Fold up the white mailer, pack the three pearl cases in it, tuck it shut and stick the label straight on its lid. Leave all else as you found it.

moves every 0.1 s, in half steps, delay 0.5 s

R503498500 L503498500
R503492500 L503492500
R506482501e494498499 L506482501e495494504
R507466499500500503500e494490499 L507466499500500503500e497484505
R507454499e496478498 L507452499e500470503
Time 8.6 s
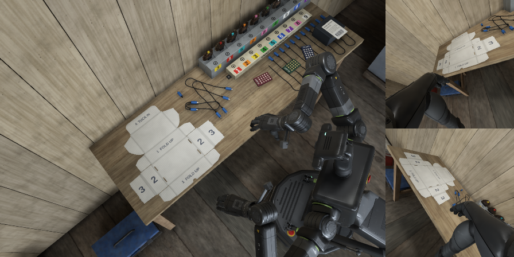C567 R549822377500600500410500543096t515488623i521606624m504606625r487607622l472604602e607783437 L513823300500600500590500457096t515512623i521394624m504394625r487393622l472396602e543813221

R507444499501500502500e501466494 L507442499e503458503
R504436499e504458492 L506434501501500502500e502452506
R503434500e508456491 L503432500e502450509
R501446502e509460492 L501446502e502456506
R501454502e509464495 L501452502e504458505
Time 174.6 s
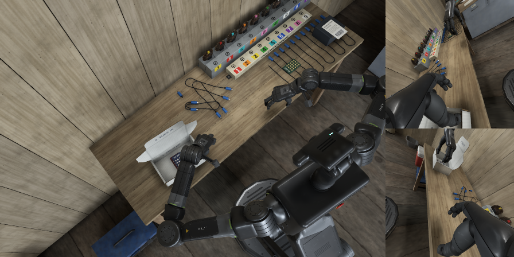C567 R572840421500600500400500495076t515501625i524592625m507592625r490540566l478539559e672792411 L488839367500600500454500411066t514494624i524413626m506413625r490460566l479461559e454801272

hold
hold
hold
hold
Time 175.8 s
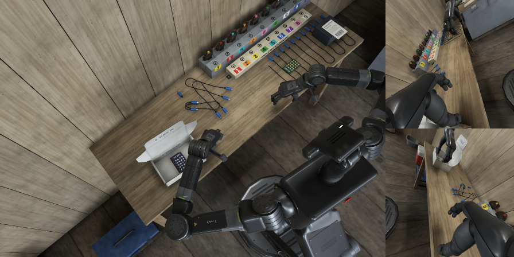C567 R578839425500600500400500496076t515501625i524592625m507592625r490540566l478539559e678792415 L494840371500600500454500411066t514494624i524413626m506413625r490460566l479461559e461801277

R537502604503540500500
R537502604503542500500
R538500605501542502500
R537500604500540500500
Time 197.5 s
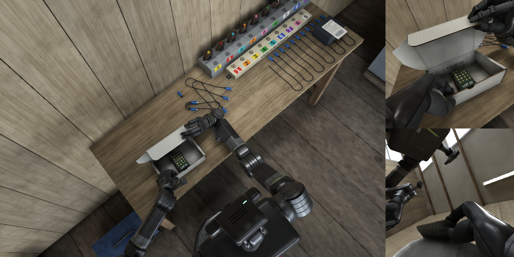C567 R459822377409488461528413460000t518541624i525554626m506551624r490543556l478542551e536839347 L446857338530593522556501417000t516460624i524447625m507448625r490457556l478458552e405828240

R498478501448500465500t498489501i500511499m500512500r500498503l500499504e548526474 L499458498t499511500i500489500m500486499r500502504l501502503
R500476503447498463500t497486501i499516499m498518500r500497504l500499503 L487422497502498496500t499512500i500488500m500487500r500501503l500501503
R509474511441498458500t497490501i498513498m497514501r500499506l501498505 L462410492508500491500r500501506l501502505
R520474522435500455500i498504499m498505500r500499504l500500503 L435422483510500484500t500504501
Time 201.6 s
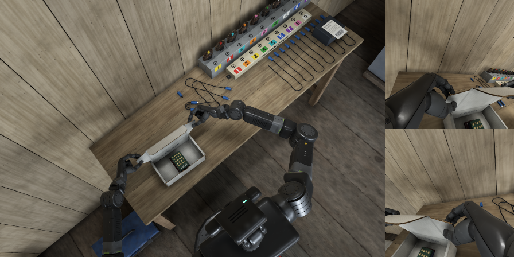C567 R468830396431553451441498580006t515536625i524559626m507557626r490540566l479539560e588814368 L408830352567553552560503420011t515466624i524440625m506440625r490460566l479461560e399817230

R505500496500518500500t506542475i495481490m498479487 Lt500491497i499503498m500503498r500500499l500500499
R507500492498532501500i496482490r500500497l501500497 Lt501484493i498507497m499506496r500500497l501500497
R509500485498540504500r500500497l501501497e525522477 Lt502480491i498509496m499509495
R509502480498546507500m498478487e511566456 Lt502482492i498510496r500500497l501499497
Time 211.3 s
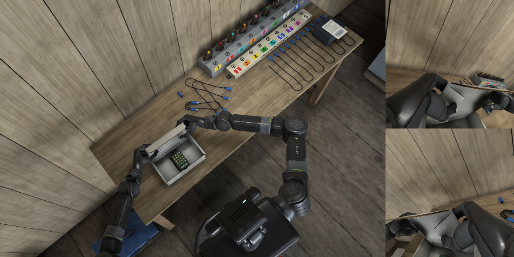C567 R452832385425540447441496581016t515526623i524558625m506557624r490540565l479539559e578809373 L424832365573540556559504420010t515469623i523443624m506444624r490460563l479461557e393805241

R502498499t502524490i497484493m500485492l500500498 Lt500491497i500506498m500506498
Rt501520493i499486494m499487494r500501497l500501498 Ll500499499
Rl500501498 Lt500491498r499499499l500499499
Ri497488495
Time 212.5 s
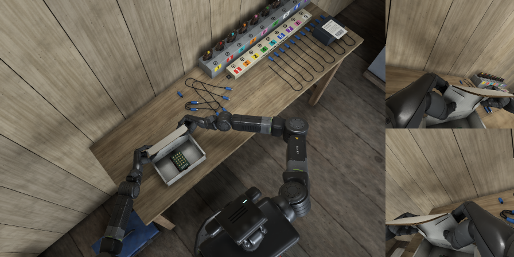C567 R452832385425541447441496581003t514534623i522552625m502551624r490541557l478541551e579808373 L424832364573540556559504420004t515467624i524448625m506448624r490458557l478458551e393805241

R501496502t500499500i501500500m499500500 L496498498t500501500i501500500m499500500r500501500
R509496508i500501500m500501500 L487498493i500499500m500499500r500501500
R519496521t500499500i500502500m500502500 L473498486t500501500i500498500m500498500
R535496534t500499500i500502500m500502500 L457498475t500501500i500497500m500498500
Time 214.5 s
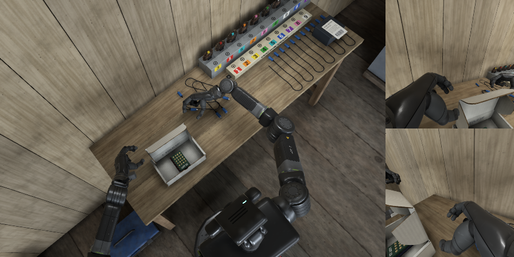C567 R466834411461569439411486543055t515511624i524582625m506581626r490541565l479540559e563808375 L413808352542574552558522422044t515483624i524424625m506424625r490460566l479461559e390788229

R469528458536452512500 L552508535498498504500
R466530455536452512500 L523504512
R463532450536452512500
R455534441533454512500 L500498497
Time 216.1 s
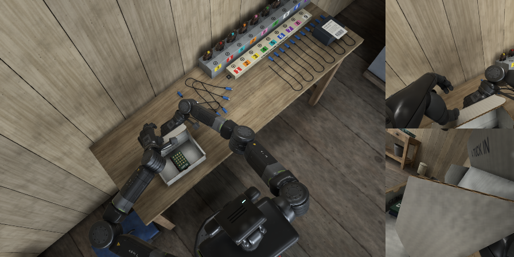C567 R439857383487596475418475448055t515511624i524582625m506582626r490540566l478539560e523806364 L433804373513591540558526423044t515483624i524424625m506424625r490460566l479461559e397782269

hold
hold
R503498500
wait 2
R507498492 L503506497
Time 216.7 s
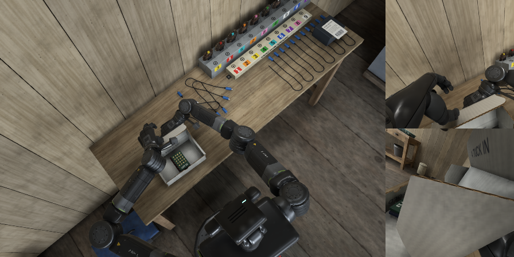C567 R439857383487596474418475448055t515511624i524582625m506582626r490540566l478539560e523806364 L433805373513591540558526423044t515483624i524424625m506424625r490460566l479461559e397782269

R516498485 L507518497498502501500
R519498485 L519530482
R514496489 L532532464
L541536446e492518481
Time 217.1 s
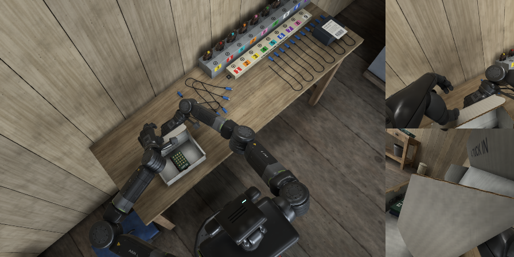C567 R439857383487596474418475449055t515511624i524582625m506582626r490540566l478539560e523806364 L433805373513591540558526423044t515483624i524424625m506424625r490460566l479461559e397782269

L544540439499500498500e494520479
L542548441495500497500e495524481
L541550446495500497500t499503500e497524487
Ri501499500 L538554451493500495500
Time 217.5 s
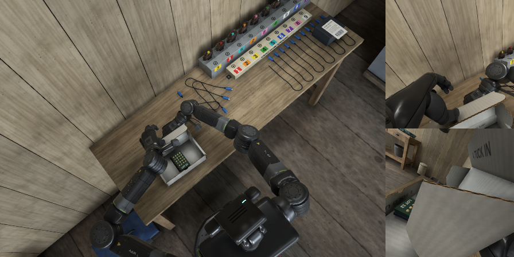C567 R441857381487596474418475448055t515511624i523582625m506582626r490540566l478539560e528809366 L435808371513591539557526422044t515483624i524424625m506424625r490460566l479461559e397784269

L533556458493500495500
L525550467493500495500t498503501
R502498499 L518544478493500495500
L510538487493500495500t498502501
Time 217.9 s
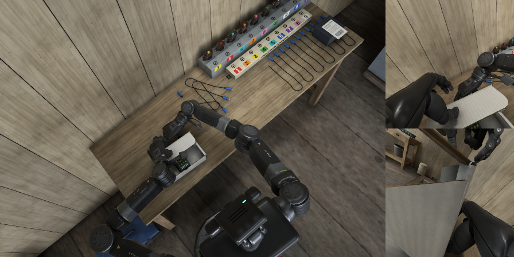C567 R441857381487596474418475449055t515511624i523582625m506582626r490540566l478539560e529809366 L442816360514591538557524422042t516480624i524424625m506424625r490460566l479461559e396787265

L503534495492500496500
L500528500492500496500t499500500
L497522505495500497500
L496518508t498497499
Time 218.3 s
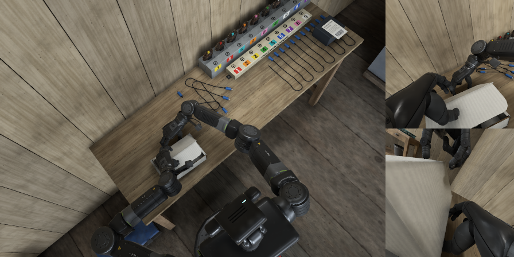C567 R441857381487596474418475449055t515511624i524582625m506582626r490540566l478539560e529809366 L448826353517592535558519421044t515483624i524424625m506424625r490460566l479461559e395792263

L495518507501500502500t498495499
L495516507503500503500t499493499
Ri500500501 L495514507t499491499
L493510508t499489499
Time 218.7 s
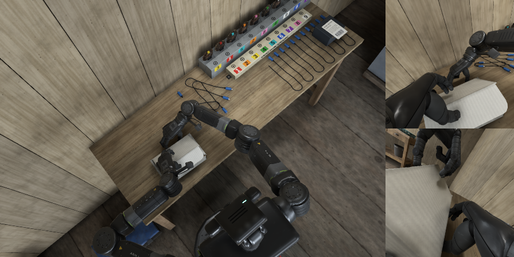C567 R441857381487596474418475449055t515511624i524582625m506582626r490540566l478539560e529809366 L449832352520593530559513420049t515487625i524424625m506424625r490460566l479461559e396795263

L493506508t498488499
L493504508t498487499
Ri502500500 Lt498486499
Lt498485499
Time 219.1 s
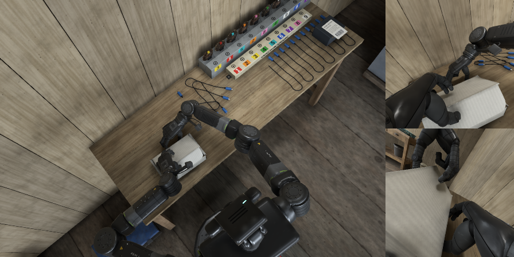C567 R441857381487596474418475449055t515511624i523582625m506582626r490540566l478539560e528809366 L448835353520593530558513420051t515490624i524424625m506424625r490460566l479461559e396797263

Lt499485499
Ri502500499 Lt499485499
Lt499485499
Ri503500499 Lt499486498
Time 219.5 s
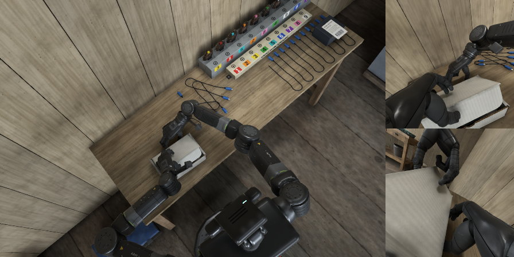C567 R441857381487596474418475449055t515511624i523582626m506582626r490540566l478539560e528809366 L448836354521593530558513420050t515488624i524424625m506424625r490460566l479461559e396798263

Ri503500500 Lt499486498
hold
L502506499508500507500e500504497
L505514493514500512500t498489499
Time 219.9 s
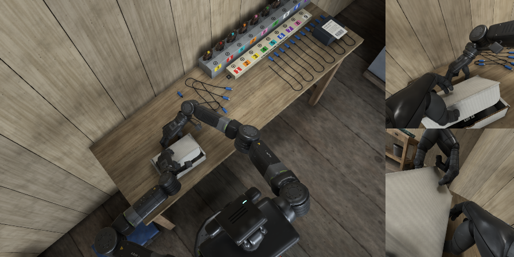C567 R441857381487596474418475449055t515511624i523582625m506582626r490540566l478539560e528809366 L447836354521593530558513420046t515484624i524424625m506424625r490460566l479461559e396798263

L507522489520500515500t498490499
L508524488523500515500t498491499
L512526486525500518500t498494499
L513528484529500520500t499495499
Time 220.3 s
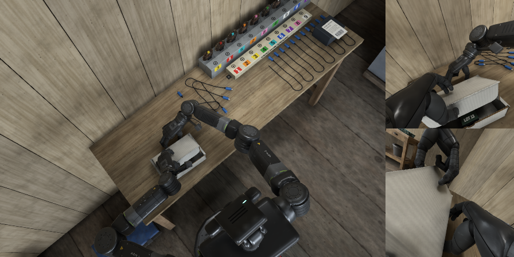C567 R441857381487596475418475449055t515511624i523582625m506582626r490540566l478539560e528809366 L447836354520593530558513420042t515481624i524424625m506424625r490460566l479461559e396798263

L510522487521500516500t499496499r499500501
Lt499497500
L502498499504498502500t499498500
Lt499498500
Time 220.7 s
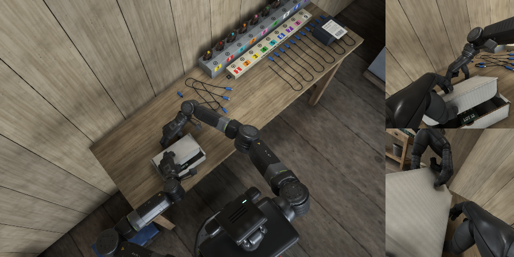C567 R441857381487596475418475449055t515511624i524582625m506582626r490540566l478539560e528809366 L449840352513590541556527422039t515478624i524424625m506424625r490460566l479461559e397802261

Lt499498500
Ri502500501 Lt499498500
L503502497500500500500t499502500i500496500m500496500r501499500
L507506489497500497500t500509500i500491500m500491500r501500500e500496500
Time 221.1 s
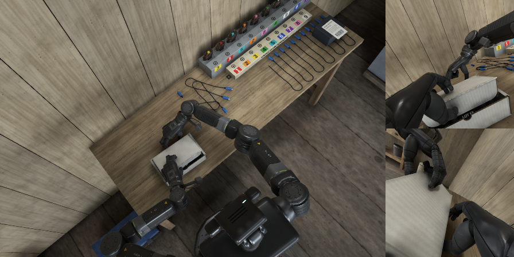C567 R441857381487596475418475449055t515511624i524582625m506582626r490540566l478539560e528809366 L450843350506586550553540425041t515479624i524424625m506424625r490460566l479461560e398808258

L510510484493500495500t500515500i500488500m500488500
L512506486488500492500t500514500
R503498497501500502500i500500499 L511506488483500488500t500508500
Ri499500499 L510504490479500484500t501502500
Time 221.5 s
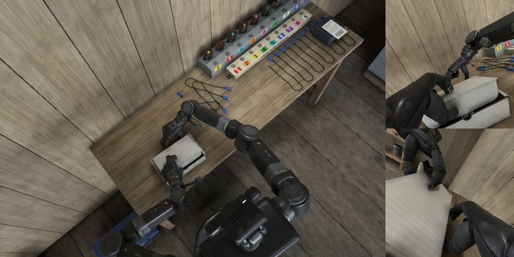C567 R441857381487596474418475449055t515511624i524582626m506582626r490540566l478539560e529809366 L450843350506586550554540426042t514481624i524424625m506424625r490460566l479461560e398809258

Ri498500499 L508508491476500483500t501499500r499500500
L508512491475500482500
Ri499500500 L507516492474500480500t500499500m500503500
L507516492472500479500m499505500e496482508
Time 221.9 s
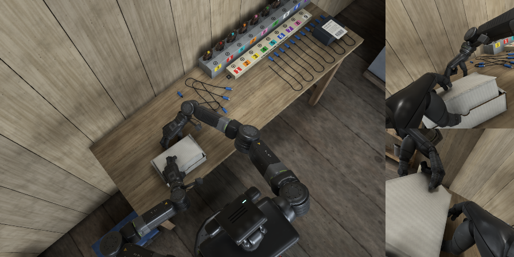C567 R441857381487596474418475449055t515511624i526582626m506582626r490540566l478539560e529809366 L452845348509589545555534424069t514496625i524412625m506412625r490460566l479461560e398808258

L503516495472500481500m499506500
L502512499472500481500
L500508503476500483500m500504500
L501510502482500487500
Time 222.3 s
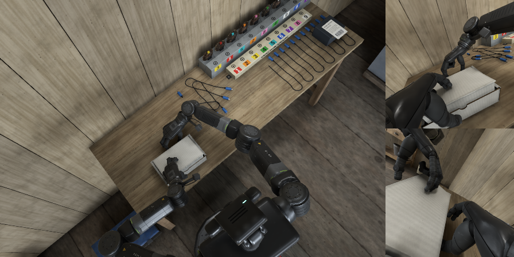C567 R441857381486596475418475449055t515511624i524582625m506582626r490540566l478539560e529809366 L453847346519593532558516420072t515496625i524411625m507407625r490460566l479461560e398806259

L504512499487500490500m499503501
hold
Lm498502503
L508514494
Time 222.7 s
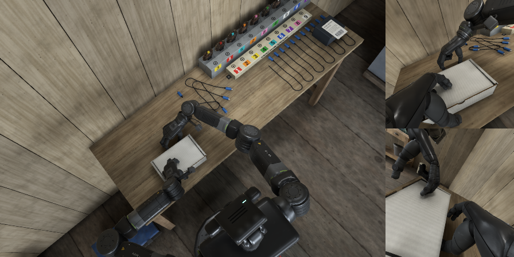C567 R441857381486596475418475449055t515511624i524582625m506582626r490540566l478539560e529810366 L454849345530594516559495419070t515496625i524411625m507411624r490460566l479461560e397803261

hold
R501494502t500503500i500498500m500497499 L505512493495502497500t500499500i500502500m499504502
R508464517t500508500i500492500m500492499 L502480493496508498500t500493500i500508500m499509501
R519428533503498500500t500508500i500492500m500492500 L497444493497516500500t500489500i500512500m499512501
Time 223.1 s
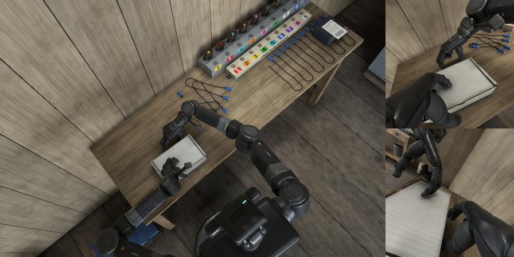C567 R441857381486596475418475449055t515511624i524582625m506582626r490540566l478539560e529810366 L453848345534593511559488420069t515496625i524411625m507412624r490460566l479461560e397801262

R545406543512496506500t501510499i500496500m500496499r500500499l500501499 L483430495502532506500t500489500i500512500m500512500e481448479
R569412537520492509500t500499500m500499500r499500500l501500500 L471444495506548511500t500490500i500505500m500505500
R592428531528490513500t500503500i500496500m500496500r500500501e616484542 L459468494507560515500t500497500i500505500m500505500
R601436527534488516500r500500501 L458480495507564515500t500497499m500503499r500500499
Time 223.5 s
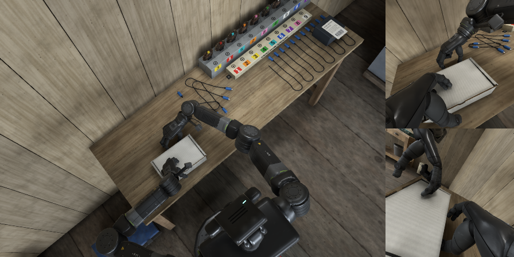C567 R441857381486596475418475449052t515513624i524581625m506580625r490540566l478539560e529809366 L453848345534593511558488419068t515495625i524412625m507412625r490460566l479461560e397801262

R607446524540484514500t500504500i500496500 L457486494508564517500t500500499i500502500m500502500r501500500
R606450523544480513500t501512498i499495499m500495499r500500499l500500499 L457492494510564515500t500498500i499502500m500502500
R595464513549472507500t500500501i500499500m501500500l500501500 L458492493510566515500t500491499i499505499m500505499r500500498l500500498
R583476505554464500500t500507499i500496500m500496499l500500499 L458492493510566515500t500498501i500501500m501500500r499500500l501500500
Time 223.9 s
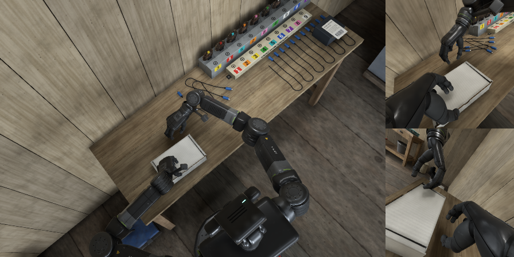C567 R450841389483597483421477444039t515520624i524575625m506574625r490540566l479539559e537805371 L450838344532595505539491408043t515482625i524424626m506425626r490460566l479461560e394794258

R570490498556460493500t499496501i500501501m500502501l500500501 L458492493508566517500i500499500m500498500l500500501
R563496495559458491500r500500501 L457492491510564515500r500500501l500500501
R558502492558460489500i500502500e550476498 L457492491510566515500t500501500
R557504490558460489500 L458494490508566517500
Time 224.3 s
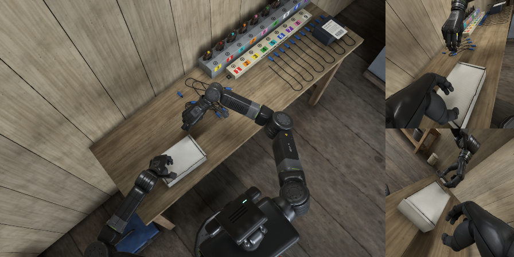C567 R469831395475597507429487431025t516528623i523569625m506568625r490540566l479539559e561802377 L441836343523597498499498400038t515481624i524428625m506428625r490460566l479461559e391789251

R555504492557460488500t500499500 L460492491508566517500
R555508492557458488500l500500499 L462494492507562515500
R553508493557460488500 L472494494506544511500
R555508492558460489500
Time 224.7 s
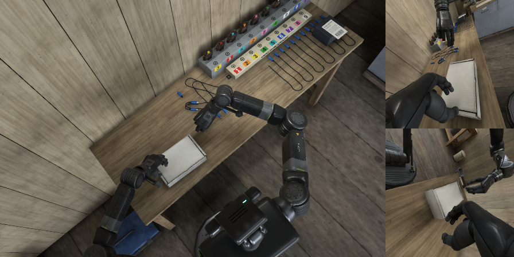C567 R482830395473589536449518416029t515525624i523569626m506569625r490540566l479539560e574798377 L433835342512599497458502409036t515479625i523428625m506427625r490460566l478461560e391789248

R556508493558460489500
R557508495557458488500
R557508495557460488500
R556508496557460488500
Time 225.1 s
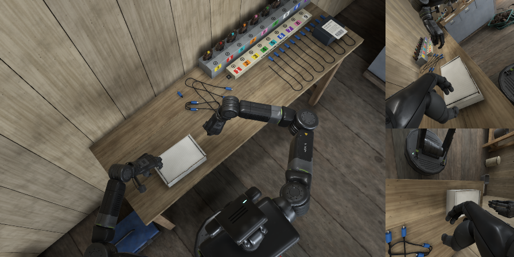C567 R492830395466574559474553419030t515524624i523569625m506570625r490540566l478539560e584795376 L424834340501600499426500433037t515479625i523428625m506427625r490460566l478461560e391790251

R556508496560460488500
R554508497557460488500
R537504496539472491500
R519500498
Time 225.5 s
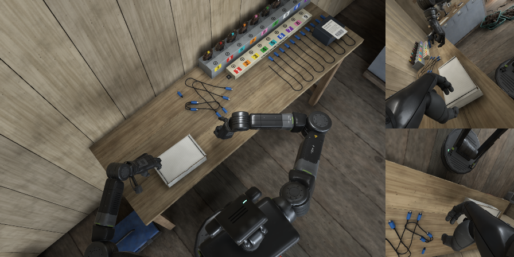C567 R502831395454552572498581441030t515524624i523569625m506570625r490540566l478539559e595793372 L424834340500600500422500437037t515479625i523428625m506427625r490460566l478461560e392790252

hold
hold
hold
hold
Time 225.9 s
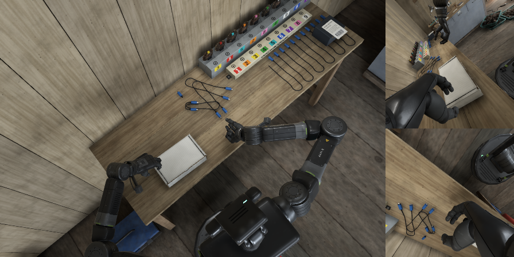C567 R511832394438528573516596476030t515524624i523569625m506570625r490540566l478539559e609792365 L424834340500600500422500437037t515479625i523428625m506427625r490460566l478461560e392790252

hold
B500498500
B500493500
B500488500
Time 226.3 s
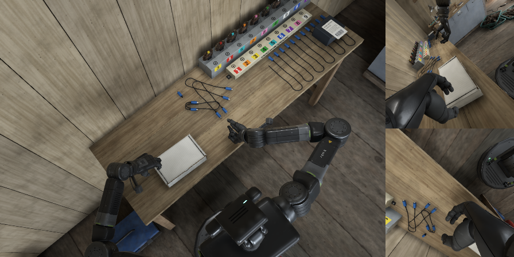C567 R512832394436526572517597480030t515524624i523569625m506570625r490540566l478539559e612791363 L423834340500600500422500437037t515479625i523428625m506427625r490460566l478461560e392790252

B500482499
R506500501 B500477499
B500471499
B500467500
B500462499
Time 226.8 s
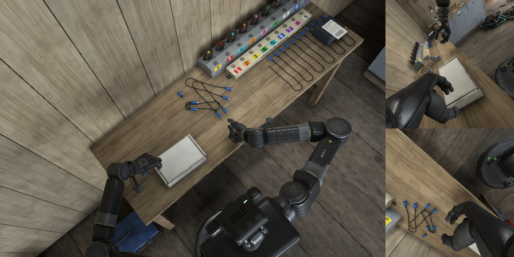C567 R513832395436526572517596480030t515524624i523569625m506570625r490540566l478539559e613791363 L424834341500600500422500437037t515479625i523428625m506427625r490460566l478461560e392790252

B500458499
B501454499
B501450499
B500445498
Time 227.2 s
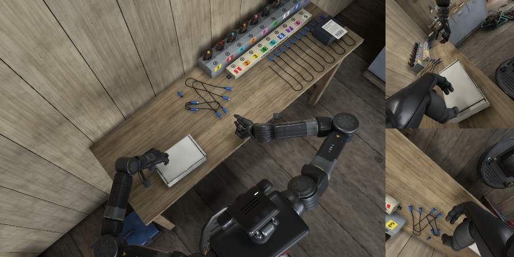C567 R522832401436526573517596480030t515524624i523569625m506570625r490540566l478539559e620791368 L433834347500600500422500437037t515479625i523428625m506427625r490460566l478461560e400790258

B500442498
B500439498
B501435499
B500433499
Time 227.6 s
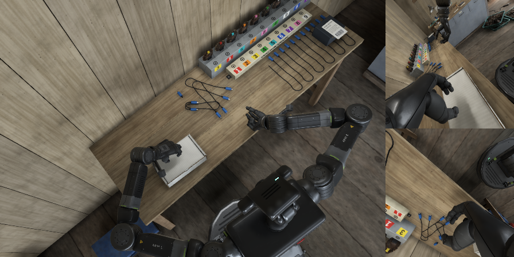C567 R537832411437526573517596480030t515524624i523569625m506570625r490540566l478539559e634791377 L448834357500600500422500437037t515479625i523428625m506427625r490460566l478461560e414790267

B500431498
B500430498
B501428498
B501427498
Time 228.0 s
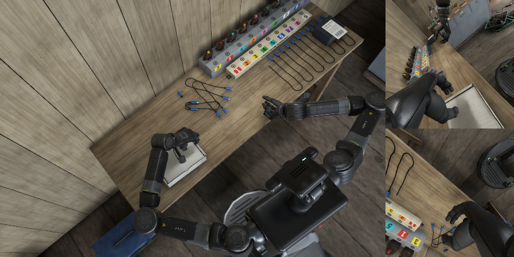C567 R558832424437526573517596480030t515524624i523569625m506570625r490540566l478539559e654791390 L468834371500600500422500438037t515479625i523428625m506427625r490460566l478461560e433790281

B500426498
B500427498
B500426498
B500427498
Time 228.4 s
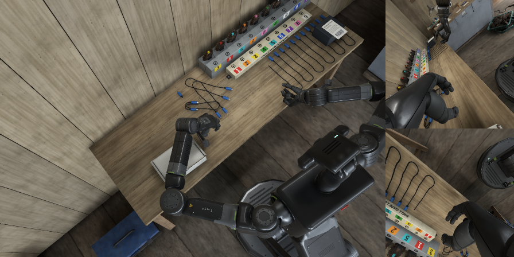C567 R582832440437526573517596480030t515524624i523569625m506570625r490540566l478539559e678791405 L492834388500600500421500438037t515479625i523428625m506427625r490460566l478461560e456790298

B500428498
B501429498
B501430498
B500433499
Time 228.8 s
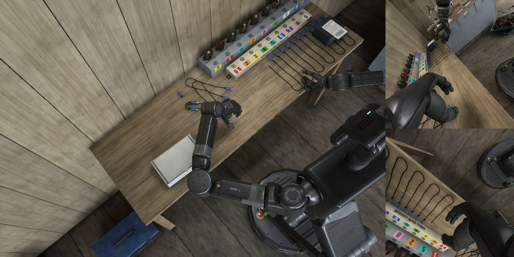C567 R608832457438526574517596480030t515524624i523569625m506570625r490540566l478539559e703791422 L518834405500600500421500439037t515479625i523428625m506427625r490460566l478461560e481790315

B500436499
B500439498
B501442498
B500446498
